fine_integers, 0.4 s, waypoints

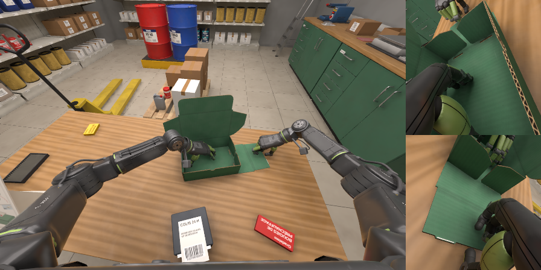R 510 -309 798, 0 10 -100, 8 99 10, 18, tips 17 24 106, 17 70 107, 6 43 74, -10 40 66, -22 39 60. L 468 -7 815, 2 -3 -100, -34 94 -4, 96, tips 15 13 122, 21 -104 125, 4 -107 125, -12 -107 122, -28 -104 102. Base. Head -1 48. Camera 99 -2 1414, 67 -1 -74, -2 -100 0
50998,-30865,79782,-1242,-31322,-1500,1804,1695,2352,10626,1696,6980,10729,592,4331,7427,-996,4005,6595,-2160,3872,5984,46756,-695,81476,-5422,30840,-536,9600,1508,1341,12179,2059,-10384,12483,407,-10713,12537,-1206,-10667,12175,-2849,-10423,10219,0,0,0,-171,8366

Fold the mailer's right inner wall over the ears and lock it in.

50864,-29671,79625,-1240,-31397,-1534,1799,1717,2334,10640,1694,6985,10733,589,4377,7434,-1003,4057,6605,-2139,3879,5978,46324,-304,79936,-5411,31035,10,8897,1401,795,12289,2059,-10558,12460,506,-9245,12827,-1201,-10686,12169,-2849,-10426,10216,-1,7,0,-164,8363
